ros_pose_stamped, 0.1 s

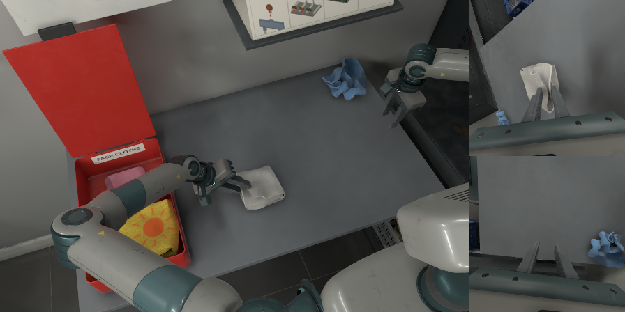R 609 -369 141, 8 0 -100, 100 1 8, 40. L 579 124 39, 0 -62 -79, 0 79 -62, 24. Base. Camera 2 270 1126, 54 -12 -83, -30 -95 -6
right_pose: {position: {x: 0.6089, y: -0.3686, z: 0.1412}, orientation: {x: 0.704, y: 0.709, z: 0.029, w: 0.029}}
right_gripper: {position: 0.0398}
left_pose: {position: {x: 0.5787, y: 0.1245, z: 0.0386}, orientation: {x: -0.001, y: 0.945, z: -0.328, w: 0.001}}
left_gripper: {position: 0.0236}
base: {forward: 0.0000, left: 0.0000, turn_left: 0.000}

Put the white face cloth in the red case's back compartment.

right_pose: {position: {x: 0.6088, y: -0.3683, z: 0.1414}, orientation: {x: 0.705, y: 0.709, z: 0.030, w: 0.029}}
left_pose: {position: {x: 0.5786, y: 0.1440, z: 0.0431}, orientation: {x: -0.001, y: 0.945, z: -0.328, w: 0.001}}
left_gripper: {position: 0.0251}
base: {forward: 0.0002, left: -0.0001, turn_left: 0.000}
